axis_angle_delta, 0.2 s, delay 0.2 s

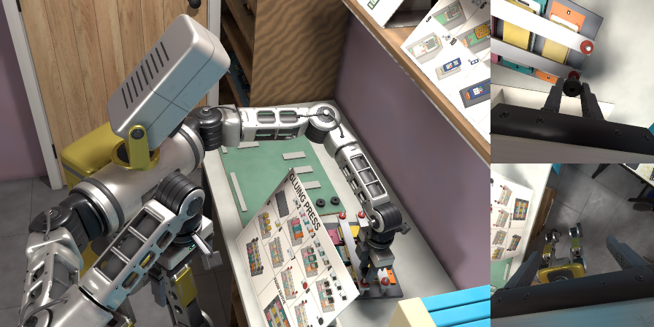R 307 -150 419, 0 0 -100, 0 -100 0, 110. L 509 332 103, 0 0 -100, 78 -63 0, 29. Base. Camera 710 -574 1211, -42 62 -66, 80 60 5

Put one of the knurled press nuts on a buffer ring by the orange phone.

right position: 0.0 0.0 0.0
left position: 0.2 -0.1 -0.8; rotation: 0.09 -0.99 -0.11 0.2; gripper: 1.9
